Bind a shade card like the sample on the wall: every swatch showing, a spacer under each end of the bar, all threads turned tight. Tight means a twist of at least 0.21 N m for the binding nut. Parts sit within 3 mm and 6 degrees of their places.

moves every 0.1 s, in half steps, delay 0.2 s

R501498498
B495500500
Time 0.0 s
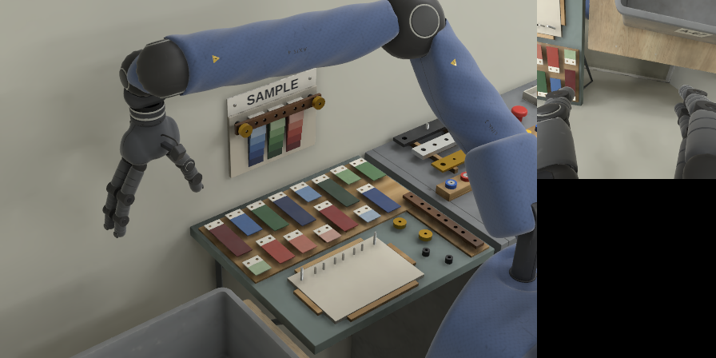C536 R453744569500600500427500432152t500408677i515590678m485590678e564666591

B484500500
B470500500
B457500500
B448500501
B444500501
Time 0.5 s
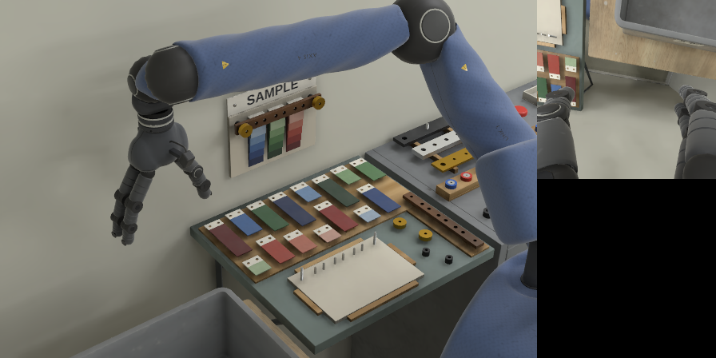C536 R459744563501600500427500432152t500408677i515590678m485590678e569666586

B446500500
B453500500
R498502504 B463500500
B478500500
hold
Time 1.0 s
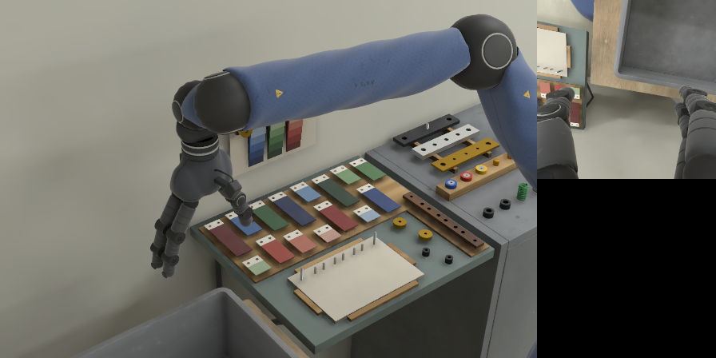C536 R478744541500600500427500432152t500408677i515590678m485590678e587666565

hold
hold
hold
hold
hold
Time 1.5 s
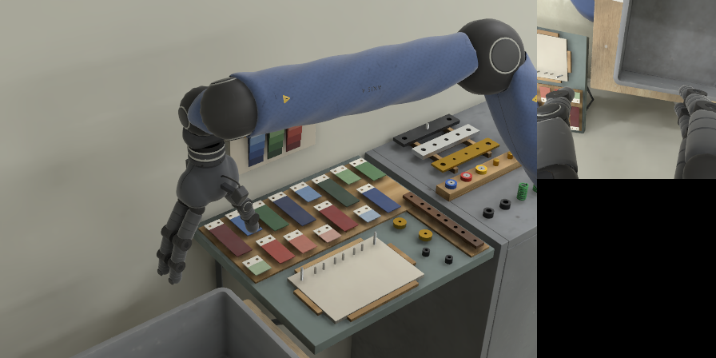C536 R480745540500600500427500432152t500408677i515590678m485590678e591666561

hold
R501498498
hold
hold
hold
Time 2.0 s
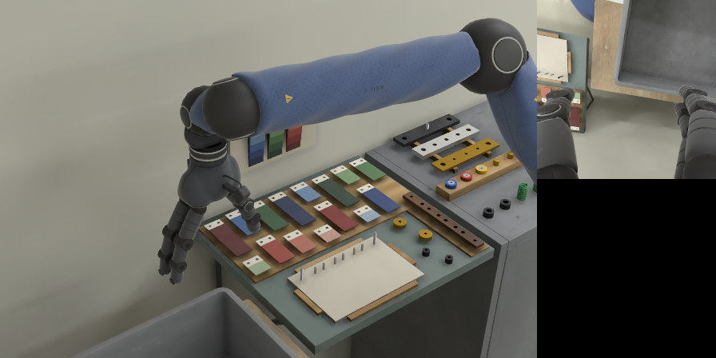C536 R481744539500600500427500432152t500408677i515590678m485590678e591666561

hold
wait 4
R512502504500496500500t500502500i500498500m500498500
R523508512500492500500t500511500i500489500m500489500e522490522
R537512521500490500500t500512500i500488500m500488500e543478530
R552516526500490500500t500511499i500489499m500489499e557472538
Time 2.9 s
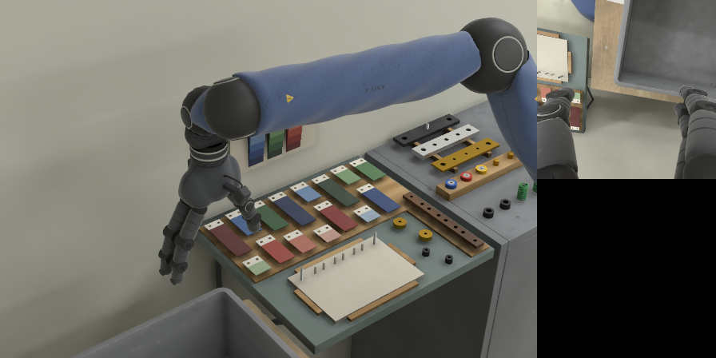C536 R481744539500600500428500431152t500409677i515590678m485590678e592666562

R564520532500490500500t500508499i500490499m500490499e562480560
R572526538500488500500t500506500i500489500m500489500e560492577
R572528543500486500500t500506500i500488500m500488500e558498581
R573528541500486500500t500506500i500488500m500488500e559500574
R572526539498488499500t500507500i500488500m500488500e560500568
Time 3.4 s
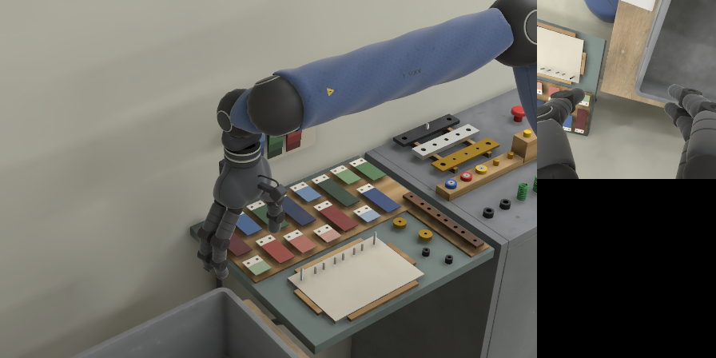C536 R496750548500600501435500424124t500425677i515571678m485571678e607660575

R573526537498486499500t500508500i500488500m500488500
R572528539501486498500t500508500i500488500m500488500
R571528538501486498500t500509500i500488497m500488497
R571528538501484498500t500509500i500488492m500488492
R572528539500484500500t500510500i500488487m500488487
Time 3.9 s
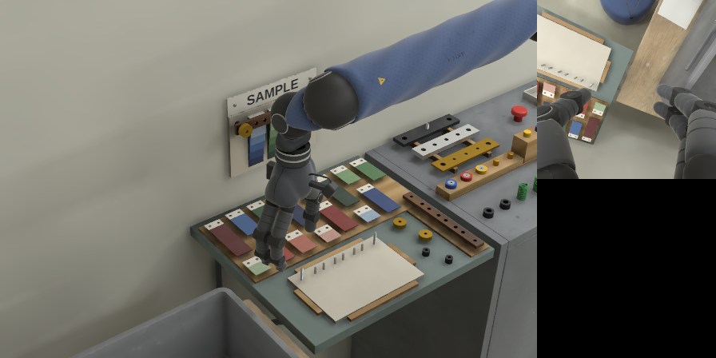C536 R516759560500600500446500416095t500435677i515553678m485553678e624660595

R572528539500486500500t500510500i500488485m500488485
R574526539499486497500t500510498i500489490m500489490
R572526539501484498500t500512490i500489495m500489495
R571528538501484498500t500512485i500491498m500490498
R571528538501484498500t500511484i500488499m500488499
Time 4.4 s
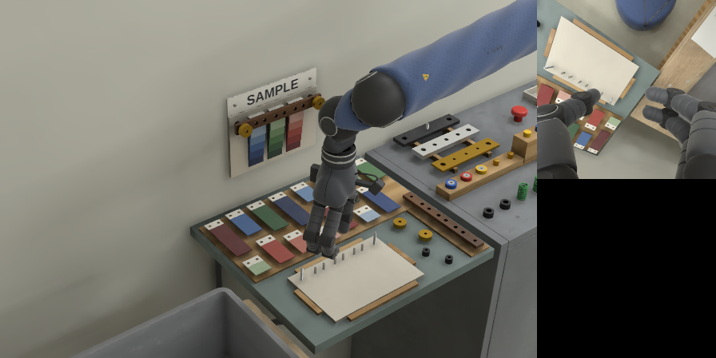C536 R536767571499600500459499409061t500450676i515533662m485533662e642663610

R572528539501484498500t500510491i500495500m500494500e564516537
R572526539501486498500t500508496i500495500m500495500e569514532
R572526539501486498500t500507499i500496500m500497500e569518532
R572528539501486498500t500506500e569522532
R572528539501486498500t500506500i500498500e570522530
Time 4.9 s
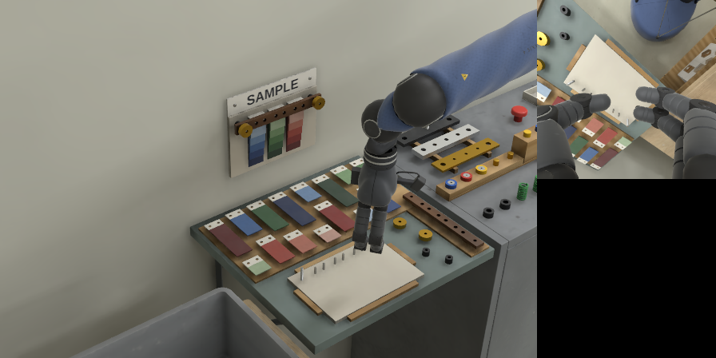C536 R556775583499600500473500404031t500468659i515521660m485521660e660668621

R572526539501486498500t500507500e571524529
R572526539501488498500e572526527
R571528538501490498500t500505500e572528525
R569530537500490500500t500502499i500498499m500497499e572532525
R566538533501490498500t500502500i500500501m500499500
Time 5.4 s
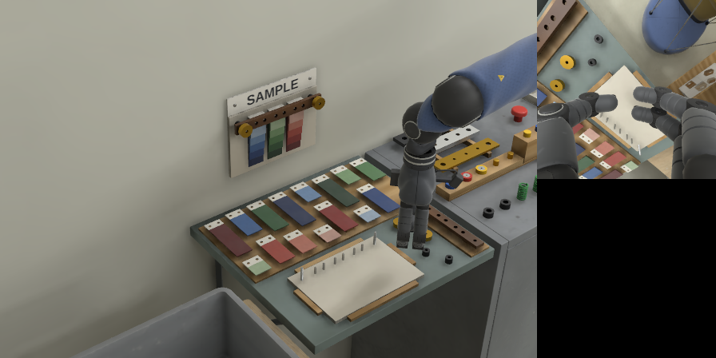C536 R576783595500600500485500401018t500477659i515518660m485518660e680674629

R561546530501490498500t500502499i500498499m500498499
R546550525t500501500i500501500m500501500
R534550517501496498500e525532521
R522540509
R513524504
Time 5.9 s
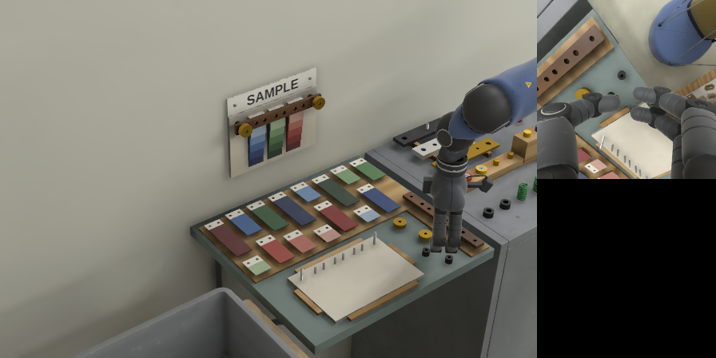C536 R593795604499600499494499400014t500481658i515517660m485517659e696684637

R506510501
hold
hold
hold
hold
R502498496
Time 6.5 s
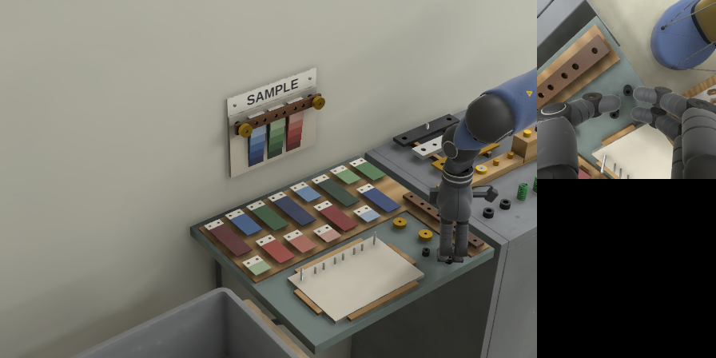C536 R596802606500600500495500400015t500481658i515518660m485518660e698688639

R501496494
R500494496
hold
hold
hold
R497512496
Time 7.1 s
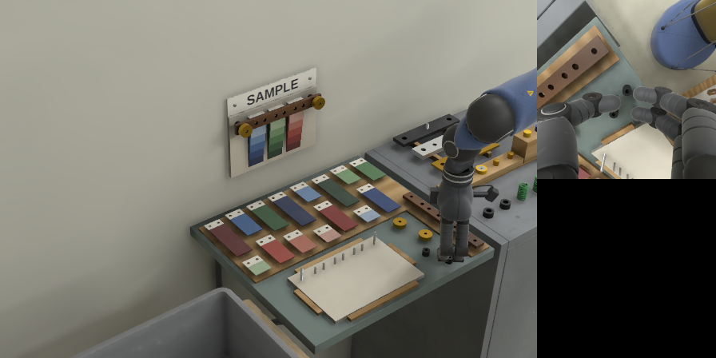C536 R597801606500600500495500400015t500481658i515518660m485518660e698687639

R496526496
R496526496
R500516496
R500508496
hold
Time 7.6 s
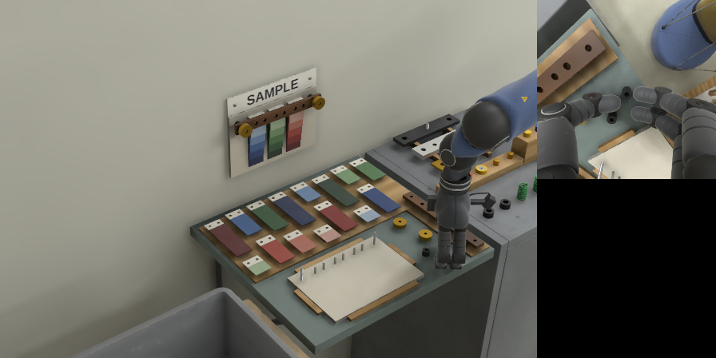C536 R596806606501600500495500400015t500481658i515518660m485518660e695689641

R499498497
Rt500504500i500496500m500497500
Rt500505500i500495500m500496500
hold
Rt500504500i500495500m500496500
Rt500498500i500500499m500496500
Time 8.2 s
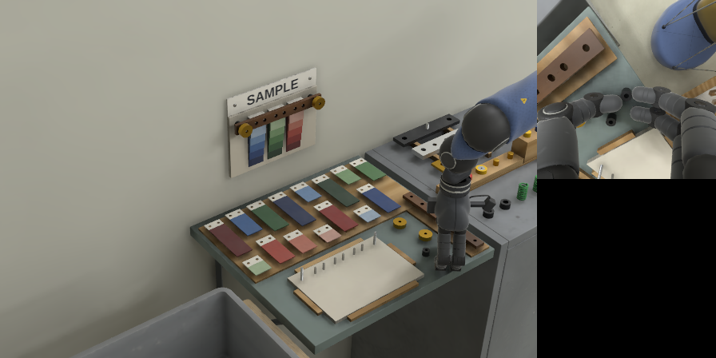C536 R596807606500600500495500400010t500483658i515516660m485516660e695690641

Ri500500499m500496501
Rm500496501
Rm500495500
Rt500502499i500499500m500500499
Rt500504500i500497500m500498499
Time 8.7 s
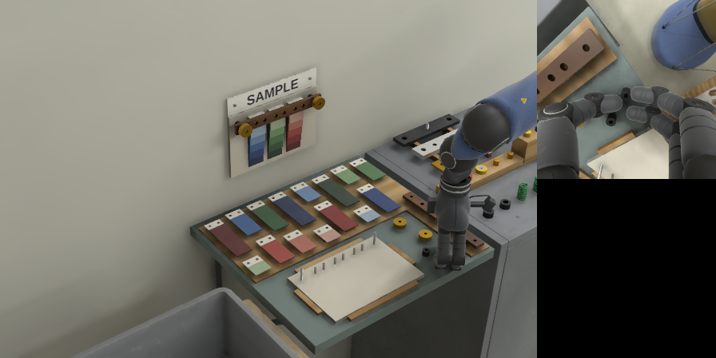C536 R596807606500600500495500400007t500483658i515515660m485510660e695690641

Rt500505500i500496500m500499500
Rt500501500i500500501m500500501
Rt500502499i500498499m500499500
Rt500503498i500497498m500498499
Rt500503498
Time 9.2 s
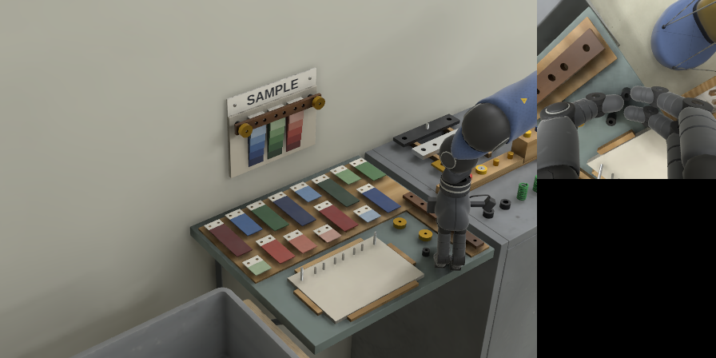C536 R596807606500600500495500400004t500485659i515514661m485508660e695690641

Rt500504498i500495498m500497499
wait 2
R501482498e513494493
R499464497e516486486
R487442498502492501500e512480481
R471430504500482500500e499474479
R442448513500474500500e463472484
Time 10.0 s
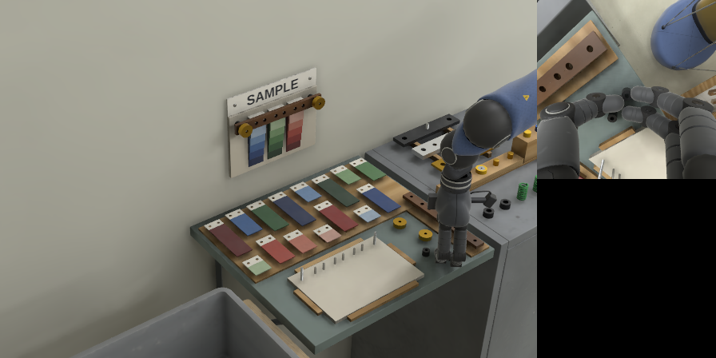C536 R596804606500600500495500400002t500485659i515515661m485504659e697688639

R411476522500468500500e425478494
R395494526501464498500e405484497
R398500525502462501500e407490498
R406500522501464503500e417494496
R417500519501466503500
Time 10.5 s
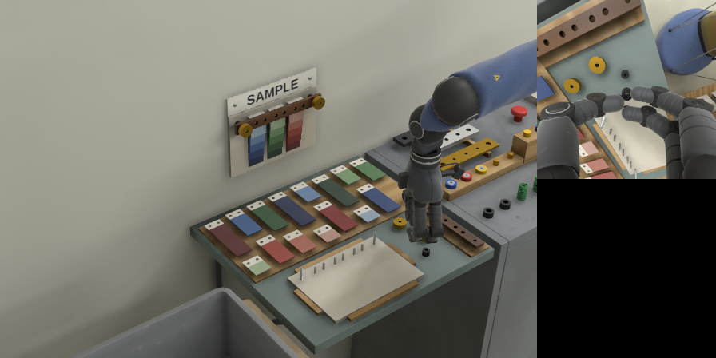C536 R578793611501600499521499402002t500485659i515515661m485504659e682680635

R436500513502470501500
R458500508502478501500
R480500504501488503500
R496498500
hold
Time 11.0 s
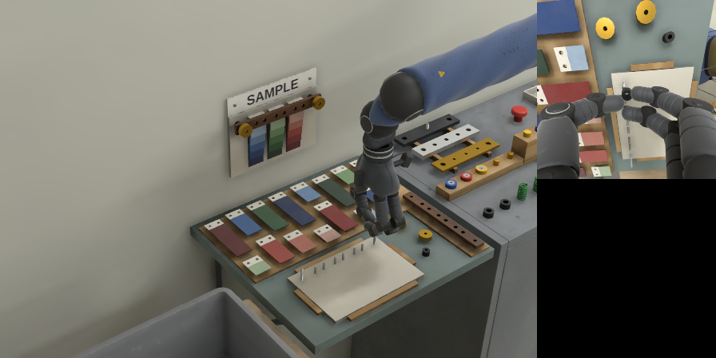C536 R558794616501600499548499412002t500485659i515515661m485504659e663678633

hold
R503502499
R506508501
R506510501
R503508499
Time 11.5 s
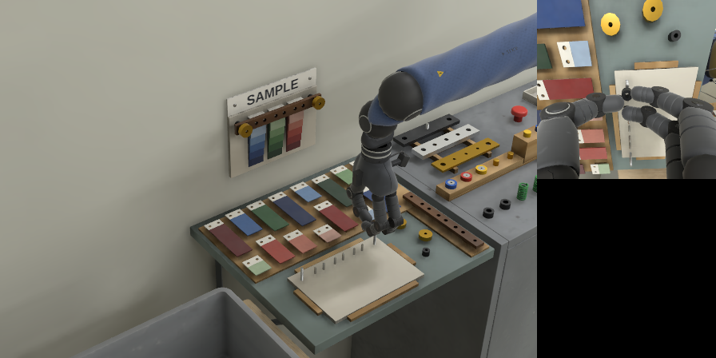C536 R557794616500600500550500413002t500485659i515515661m485504659e663679634

R501506498
R500506496
R500510496
R499518497e495506506
R501524498
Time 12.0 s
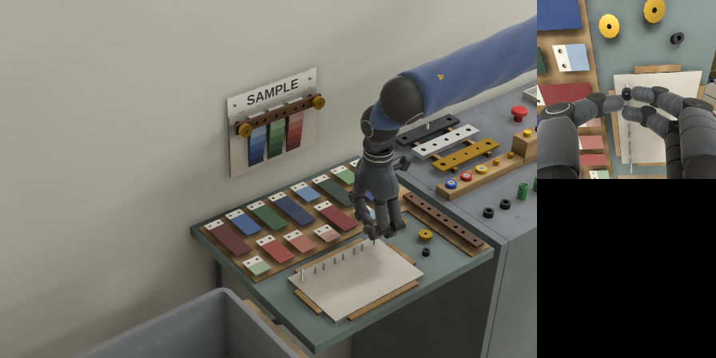C536 R558797616500600500550500413002t500485659i515515661m485504659e664680635

R501526498
R501522498
R500514496t500502499i500496498
R500504496t500501500i500498499
R499500497t500499500i500501500m500501500
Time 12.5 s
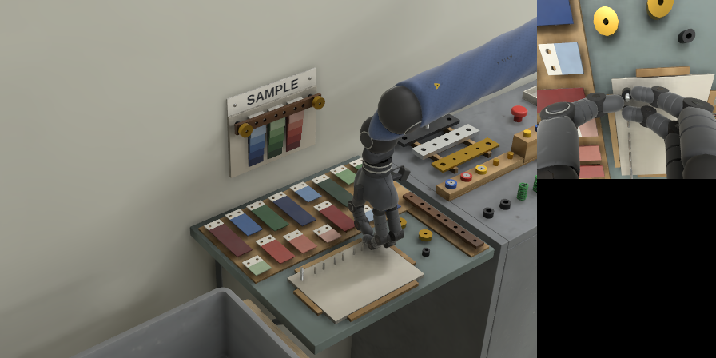C536 R558804617500600500550499413002t500485659i515515661m485504659e662683637

Rt500498500i500503500m500503500
Rt500496500i500504500m500504500
Rt500495500i500505500m500506501
Rt500497500i500502500m500513502
Rm500514501
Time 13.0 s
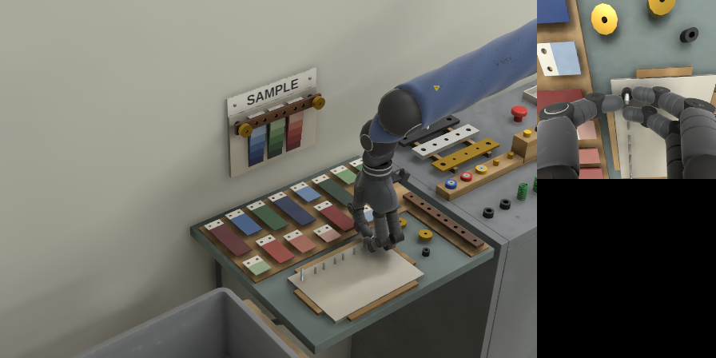C536 R558805616500600500550500413006t500483659i515517661m485506658e662683638

Rm500508501
Ri500499499m500502500
hold
Rm500499500
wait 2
R499484497
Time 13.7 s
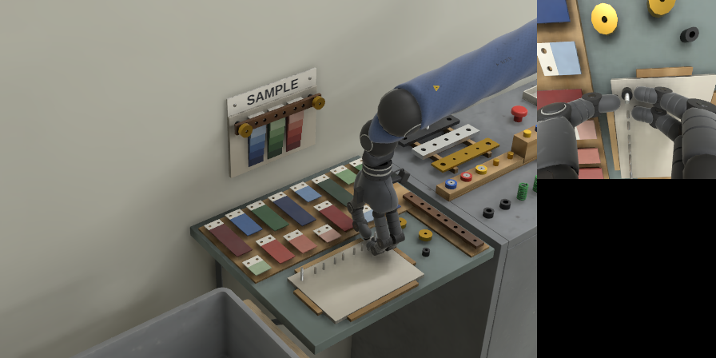C536 R558805616500600500550500413016t500480659i515519660m485518660e661683638

R504468497
R520452492
R542450487e550480485
R567472482500498500500
R585498478
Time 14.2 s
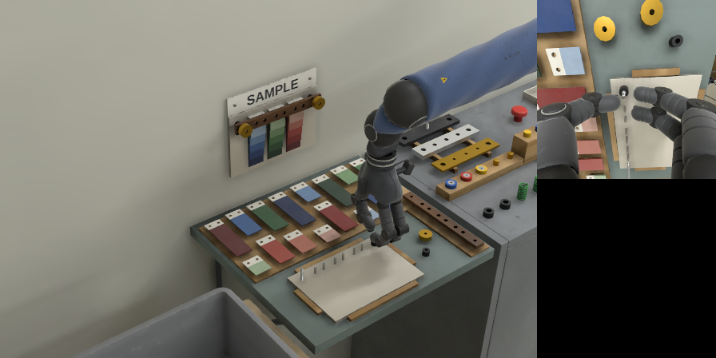C536 R561798616500600500550500413016t500480659i515519660m485518660e665681636

R584516479501498498500
R574524481501498498500e560518510
R553522484e545514509
R535514488499498497500e528512507
R517506493
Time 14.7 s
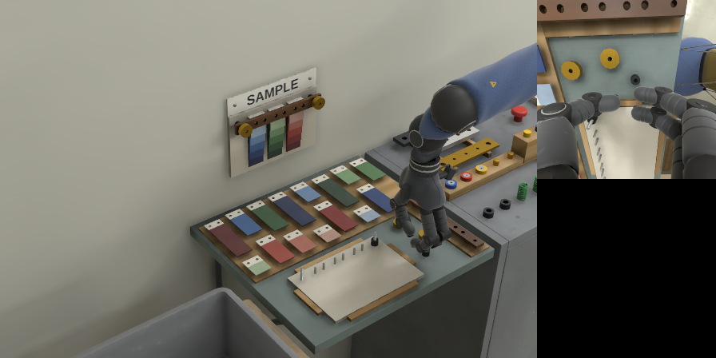C536 R582800611499600501551501414016t500480659i515519660m485518660e684682637

hold
R499498497500500500500
hold
R499500497
R499512497
R499526497
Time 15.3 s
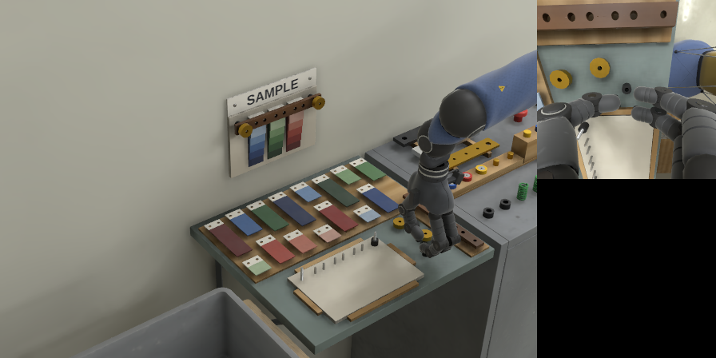C536 R585801611500600500552500415016t500480659i515519660m485518660e688684637

R501526498
R501518498
R500508496
R500502496
hold
